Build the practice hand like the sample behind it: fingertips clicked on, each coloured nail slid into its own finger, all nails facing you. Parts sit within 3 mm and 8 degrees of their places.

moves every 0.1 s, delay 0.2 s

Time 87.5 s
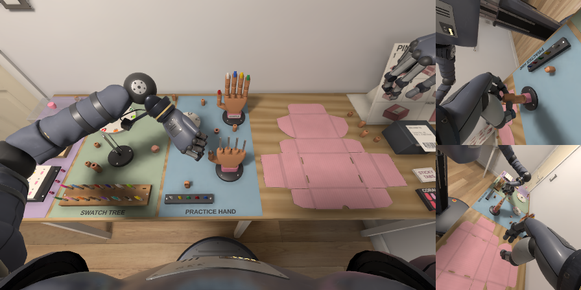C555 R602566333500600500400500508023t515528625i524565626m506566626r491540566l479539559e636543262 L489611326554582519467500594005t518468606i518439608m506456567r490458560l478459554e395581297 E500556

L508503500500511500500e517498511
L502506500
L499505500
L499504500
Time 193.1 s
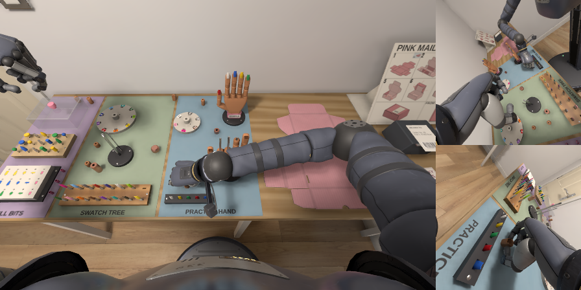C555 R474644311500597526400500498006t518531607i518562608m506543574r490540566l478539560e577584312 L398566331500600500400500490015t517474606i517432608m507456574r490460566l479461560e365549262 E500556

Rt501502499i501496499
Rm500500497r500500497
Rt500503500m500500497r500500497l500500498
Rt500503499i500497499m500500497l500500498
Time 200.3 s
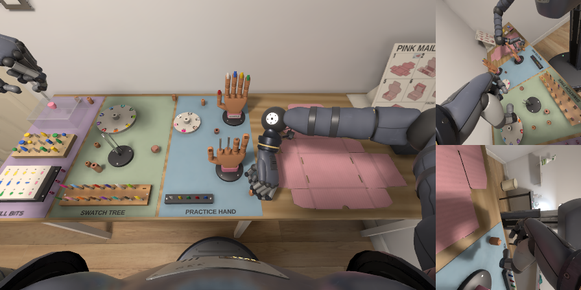C555 R526635303447582477539500408016t517525606i517569608m506544574r490540566l479539560e605566305 L398566331500600500400500490015t517474606i517432608m507456574r490460566l479461560e365549262 E500556

R500500500500500500500
hold
hold
hold
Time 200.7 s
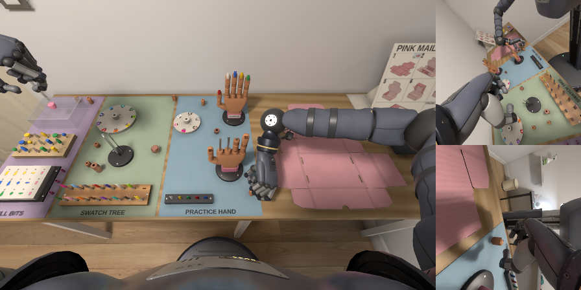C555 R526637303447582478539500408016t517525606i517569608m506544574r490540566l479539560e604566305 L398566331500600500400500490015t517474606i517432608m507456574r490460566l479461560e365549262 E500556

R500504499
R500509498500501500500
R500515499500502500500e498505500
R500518500i500499500e496506501
R500515500t500503499i501497498m500500499r500500499l500500499
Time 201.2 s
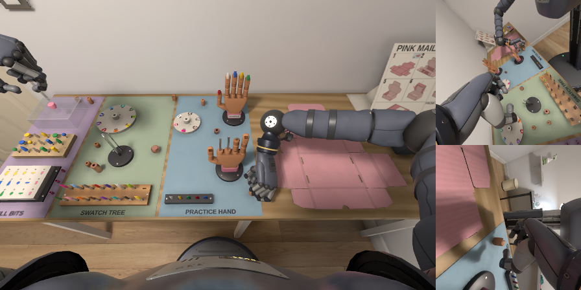C555 R526638302447582478538500408016t517525606i517569608m506544574r490540566l479539560e604568305 L398566331500600500400500490015t517474606i517432608m507456574r490460566l479461560e365549262 E500556

R500510499t500501500i500499500m500500501r499500500l501500500
R500505500t500502499i500498499m500500499r500500499l500500499
R500502500t500502500i500498500m500500497r500500497l500500497
Rm500500497l500500497
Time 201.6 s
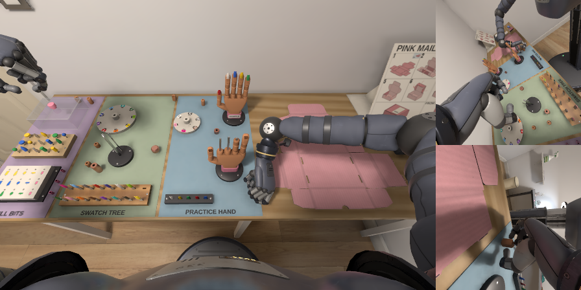C555 R526645302447582479537500407013t517527606i518567607m506543573r490540565l479539559e603570305 L398566331500600500400500490015t517474606i517432608m507456574r490460566l479461560e365549262 E500556

Ri500498500m500500497r500500497
Rt500502500i500498500m500500497r500500497l501501498
Rr500501498l501501498
Rt500502499i500498499m500500498r500501498l500501498
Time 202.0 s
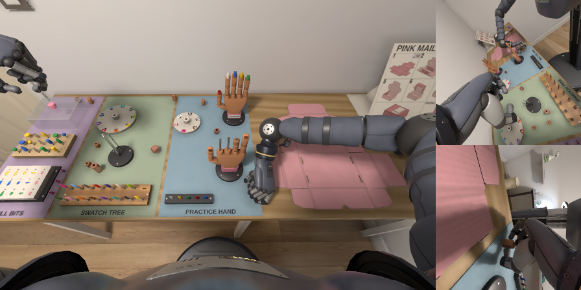C555 R526645302447582479537500407011t517529606i518565607m506544570r490540563l479539557e603570305 L398566331500600500400500490015t517474606i517432608m507456574r490460566l479461560e365549262 E500556

Rt500502499
Rt500502501i500498501m500500507r500499506l500499505
Rt500500501i500500501r500499506
Rt500501500i500498500m500500503r500500502l500499502
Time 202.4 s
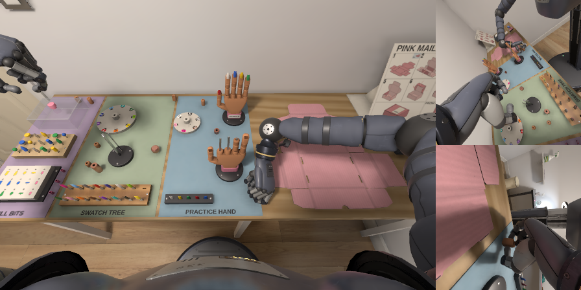C555 R526645302447582479537500407007t517531605i518563606m506544567r490541560l478540554e603570305 L398566331500600500400500490015t517474606i517432608m507456574r490460566l479461560e365549262 E500556

Rm500501498r500500498l500500498
R500501500t501503499i501497499m500500497r500500497
Rm500500497r500500497l501501498
Rt500502500i500498500l501501498
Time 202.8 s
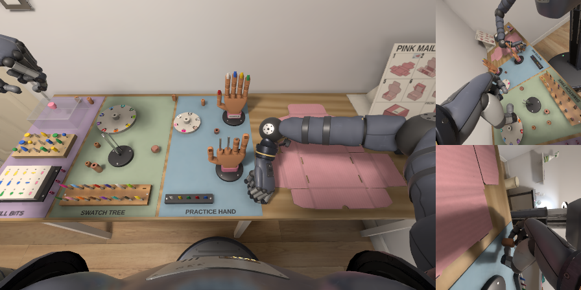C555 R526645302447582479537500407006t517532606i518562607m507544571r490540564l478539558e603570305 L398566331500600500400500490015t517474606i517432608m507456574r490460566l479461560e365549262 E500556

Rr500501498
R500499500l500500499
R500493500
R500484500
R500468500e507483500
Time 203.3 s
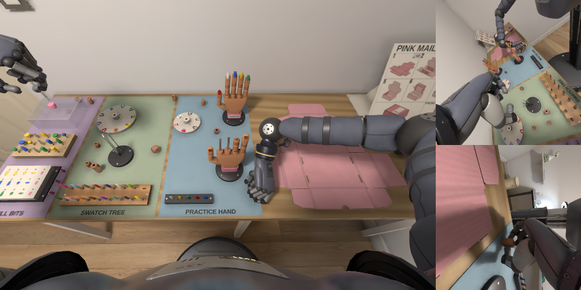C555 R526645302447582479537500407005t517532606i518562608m507544568r490541560l479540555e603570305 L398566331500600500400500490015t517474606i517432608m507456574r490460566l479461560e365549262 E500556

R499454500500501500500e510476499
R496444499500503500500e510474498
R493442498500505500500e508474498
R493450498499505500500e506479498
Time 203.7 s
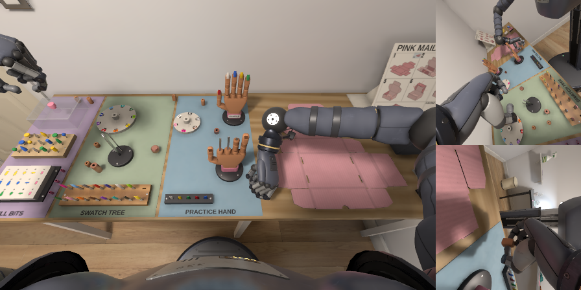C555 R526632302447582479536500407005t517532606i518562608m507544568r490541560l479540555e606563305 L398566331500600500400500490015t517474606i517432608m507456574r490460566l479461560e365549262 E500556

R493462499499505500500e503484499
R495475500500504500500t501503499i501497499e502490499
R495481500500503501500e502492499
R493475503499505501500e501488500
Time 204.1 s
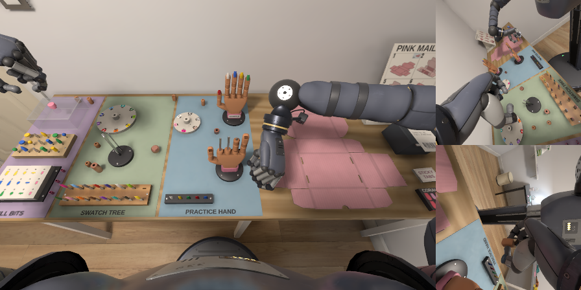C555 R523611302446582483529500404005t517532606i518562608m507544568r490541560l479540555e609554304 L398566331500600500400500490015t517474606i517432608m507456574r490460566l479461560e365549262 E500556

R490467508500507500500t500502499i500498499
R487468516500509500500
R486474526500510500500
R485485537500510500500e487494510
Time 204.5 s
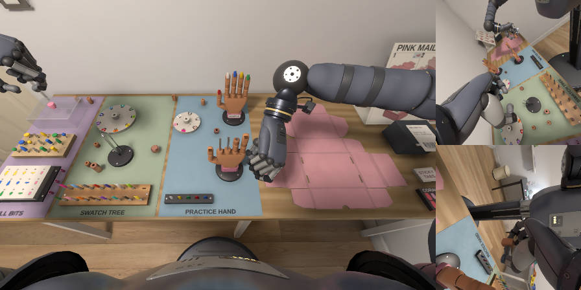C555 R520599304444582488522500402005t518532606i518561608m507544568r490541560l479540555e609548304 L398566331500600500400500490015t517474606i517432608m507456574r490460566l479461560e365549262 E500556

R485495543500510500500e482496513
R488501536500509501500e487499509
R492503525500506501500
R497505513500503500500
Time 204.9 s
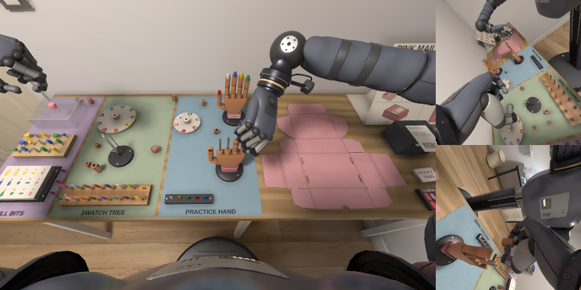C555 R513592319443582496507500400005t517532606i518562608m507544568r490541560l479540555e603546308 L398566331500600501400500490015t517474606i517432608m507456574r490460566l479461560e365549262 E500556

R500506504
R500506500
R500504499501500500500
hold
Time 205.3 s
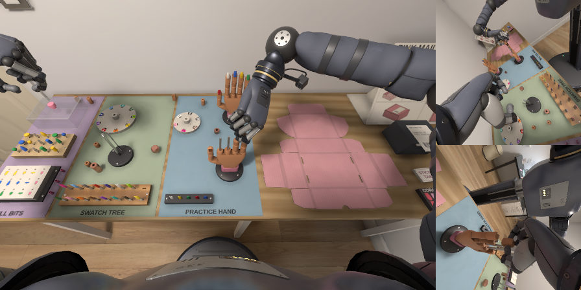C555 R511593326443582499501499400005t517532606i518562608m507544568r490541560l479540555e600547310 L398566331500600500400500490015t517474606i517432608m507456574r490460566l479461560e365549262 E500556

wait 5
R500500500
hold
hold
R500501500499504501500
R500503500498507501500
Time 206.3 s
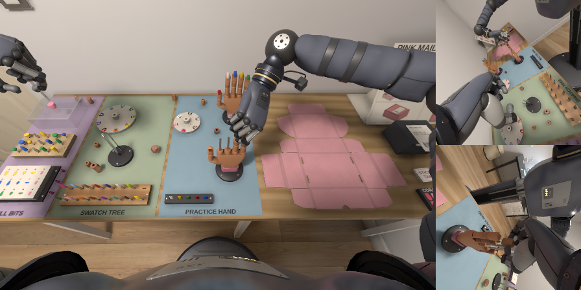C555 R511595326443582499501500400005t517532606i518562608m507544568r490541560l479540555e601547310 L398566331500600500400500490015t517474606i517432608m507456574r490460566l479461560e365549262 E500556

R500503500498509502500
R500503500498509502500
R500504499499506501500
R500505499500503500500
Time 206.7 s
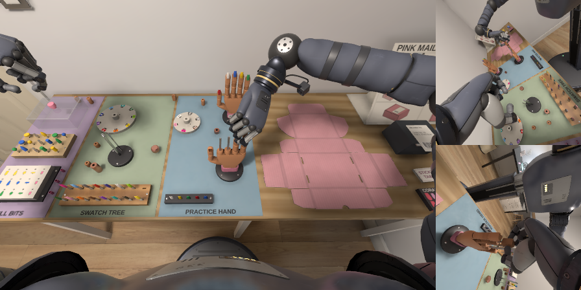C555 R511596326441581503491498400005t517532606i518562608m507544568r490541560l479540555e604549308 L398566331500600500400500490015t517474606i517432608m507456574r490460566l479461560e365549262 E500556

R500505500e500500500
R500505500e499497501
Re500498500
hold
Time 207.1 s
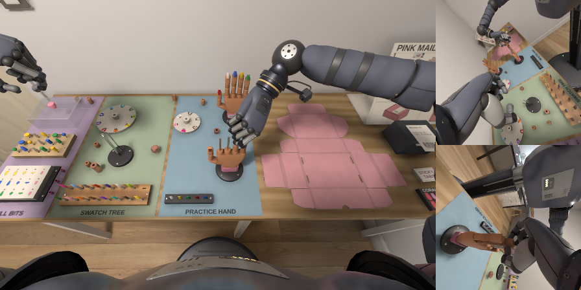C555 R511597326441581506487497401005t517532606i518562608m507544568r490541560l479540555e605550307 L398566331500600500400500490015t517474606i517432608m507456574r490460566l479461560e365549262 E500556

hold
R500503500t501503499i501496498m500500501
R500504500t502508497i502491496
R500507500t502515493i503486492m500500499r499501499l500500499
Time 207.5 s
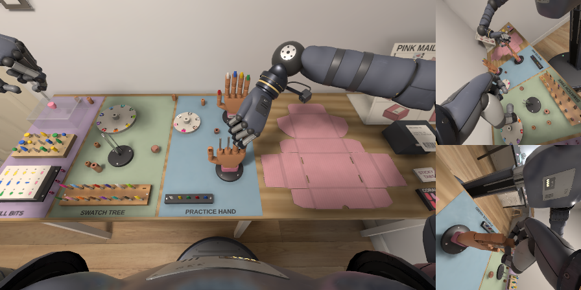C555 R511598326441581506487497401005t517533606i518562608m507544568r490541560l479540555e605549307 L398566331500600500400500490015t517474606i517432608m507456574r490460566l479461560e365549262 E500556

R501510500t503519491i503483490m500501498r499501498l500501498
R501512500m500500497r500501498
R501513501m500501497r500501498l500501498
R501514501i502484492r500501498l500501498
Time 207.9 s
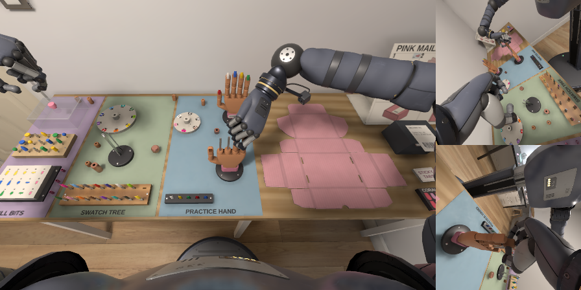C555 R511599326441581506487497401003t515534605i520560606m507544566r490542559l478541553e605550308 L398566331500600501400500490015t517474606i517432608m507456574r490460566l479461560e365549262 E500556

R501511501
hold
hold
hold
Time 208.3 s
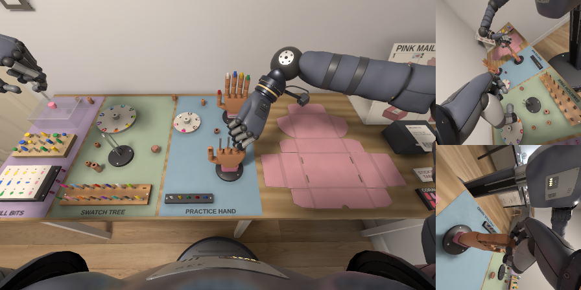C555 R511601326441581506487498401004t514534605i518560606m506546562r490542557l478542551e604551308 L398566331500600501400500490015t517474606i517432608m507456574r490460566l479461560e365549262 E500556

R501508501t504514493i502488495r500501499
R501506501t503509496i501492497
R500505501t501503499i500497499r500500499
R500504501t500499500i500500499r500499501
R500503500t500498500i500501500
R500502500t500496500i500502500
R500498501t500495501i500503500
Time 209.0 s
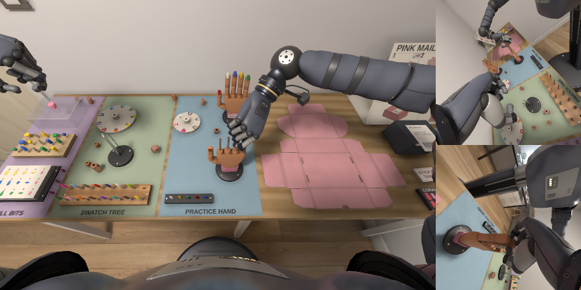C555 R511600326441581506487497401006t514533605i518561606m506546563r490542556l478542551e604551308 L398566331500600500400500490015t517474606i517432608m507456574r490460566l479461560e365549262 E500556

R500493501
R500484500t500498500m500500499
R500478499e501489499
R500481499t501500500i499501501m500499504r500500502l500499503e501488499
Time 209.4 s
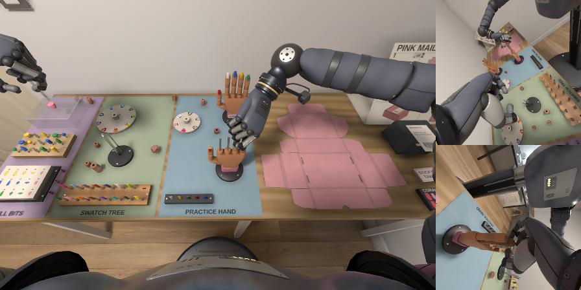C555 R511598326441581506487497401012t514528606i518564606m506545563r490542557l478542551e604550307 L398566331500600500400500490015t517474606i517432608m507456574r490460566l479461560e365549262 E500556

R500488500t502499500i499502501m500499506r500499504
Ri499502502m500500507r500499503l501498506
R500498501t502499500i500502501m500500506r500497504l501499503
Ri500501501m500500505r500498504l500500503
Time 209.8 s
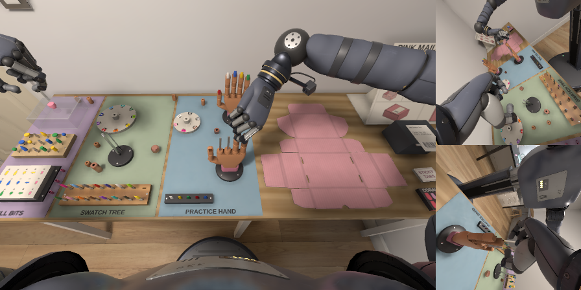C555 R511591326441581506487497401013t515527606i518566607m506544567r490541560l478541554e605546307 L398565331500600500400500490015t517474606i517432608m507456574r490460566l479461560e365549262 E500556

Rm500499504l500500502
Rr500500502
Rr500501502
Rl500500501
Lt500502504i500496506m499500504
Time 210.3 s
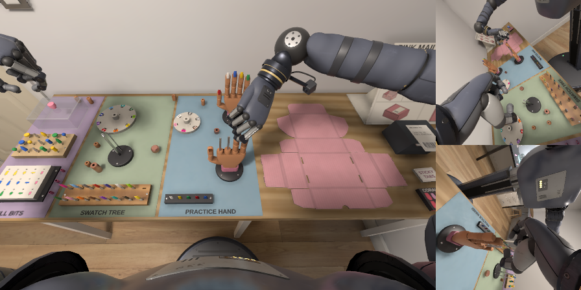C555 R511591326441581506487497401014t517526606i517567608m506543574r490539565l478540558e605546307 L398566331500600500400500490015t517474606i517432608m507456574r490460566l479461560e365549262 E500556

Lt501512514i500484515m498495523
Rl501499501 Lt501526518i502471517m498475543
Lt499532512i505469509m501451543
Lt499526503i504485502m504442527
Lt497514499i504492499m501463508
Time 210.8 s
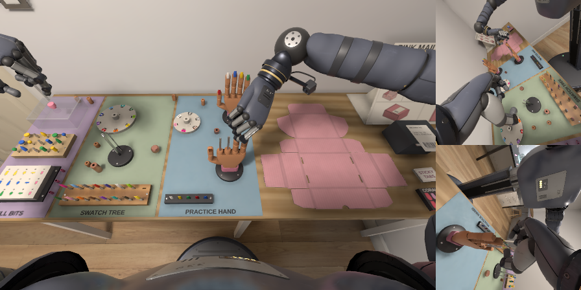C555 R511591326441581506487497401014t517526606i517567608m506543574r490540566l478540559e605546307 L398566331500600500400500490038t518486620i518413623m505453598r490460566l479461560e365549262 E500556

Lm500481501
hold
L501501501t500496501i501504501m499502500
R502498500500501500500 L505503504500499500500t500495502i500506502m500505500l500500499
